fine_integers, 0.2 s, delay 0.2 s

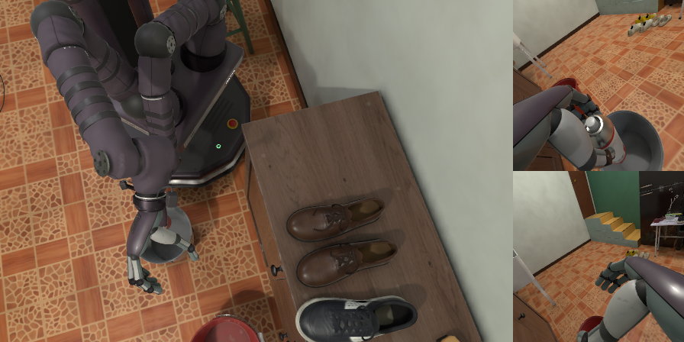R 447 -550 970, 72 -26 -64, -34 -94 -1, 80, tips 15 -5 140, 21 90 141, 4 89 141, -12 90 136, -27 93 120. L 207 -467 493, -20 1 -98, -49 86 11, 49, tips 15 -12 140, 20 -75 141, 4 -77 140, -12 -69 135, -27 -73 120. Camera 578 -509 1793, -10 27 -96, 87 48 4
44722,-55042,97047,26855,-4799,12587,7985,1458,-546,13957,2092,8951,14066,392,8926,14088,-1242,8982,13620,-2741,9260,12021,20732,-46732,49283,7656,-28474,-866,4901,1472,-1213,13976,2049,-7487,14078,421,-7742,13978,-1218,-6940,13529,-2712,-7318,12038

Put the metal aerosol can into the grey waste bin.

44769,-55045,97005,26849,-4790,12574,8017,1462,-557,13955,2162,8884,14065,394,8877,14013,-1239,8999,13622,-2738,9263,12018,19337,-49531,47316,8736,-27947,485,3396,1659,-4620,13178,1904,-4794,13276,420,-6947,13849,-1166,-6775,13501,-2713,-7304,12036
